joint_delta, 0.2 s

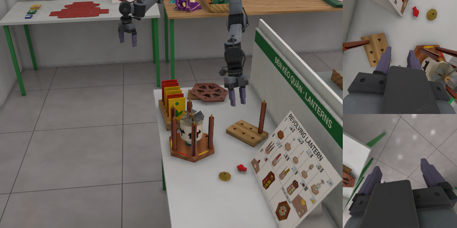R joints -23 17 -15 121 67 -100 -46, 260 -293 268, 0 0 -100, 0 -100 0, 94. L joints 3 12 26 83 6 -75 30, 438 564 243, 17 29 -94, 87 -49 1, 40. Torso joints 745. Base. Camera 1708 1228 1080, -65 -54 -54, -63 78 -2

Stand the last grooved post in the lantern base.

R500500500500500501500500 L457491542538524491515500
